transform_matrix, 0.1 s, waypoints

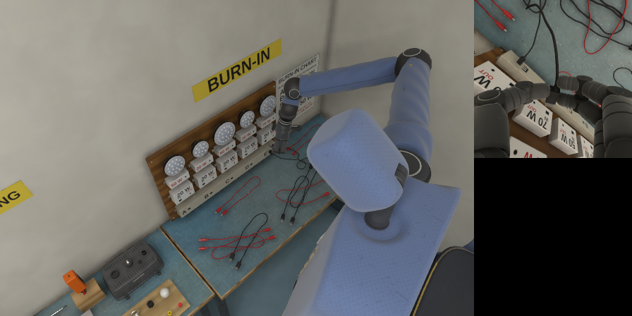R 651 -580 230, 20 4 -98, -55 83 -8, 8, tips 0 -16 159, 15 15 158, -15 16 161. Base. Camera 8 395 1424, 47 -50 -73, -78 -61 -8
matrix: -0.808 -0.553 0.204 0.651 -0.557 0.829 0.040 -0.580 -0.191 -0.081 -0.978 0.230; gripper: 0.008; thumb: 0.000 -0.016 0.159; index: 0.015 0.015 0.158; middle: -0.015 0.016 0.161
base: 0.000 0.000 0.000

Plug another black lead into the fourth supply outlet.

matrix: -0.916 -0.339 0.215 0.678 -0.349 0.937 -0.011 -0.541 -0.198 -0.085 -0.977 0.185; gripper: 0.000; thumb: 0.000 -0.002 0.150; index: 0.015 0.008 0.155; middle: -0.015 0.000 0.153
